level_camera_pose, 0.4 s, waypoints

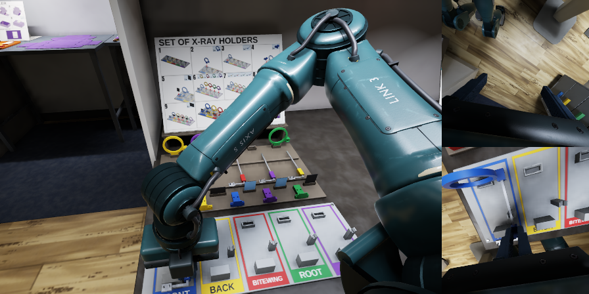R -62 414 173, -1 100 -2, 99 2 15, 11. L -455 221 -47, 0 100 0, -87 0 -49, 110. Base. Head -29 37. Camera 463, 0 60 80, 100 0 0
R484603293499600498599502515011 L386555238500600500413500451110 B500500500 E500500

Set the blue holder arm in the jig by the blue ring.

R484604296499600499599501515000 E501500
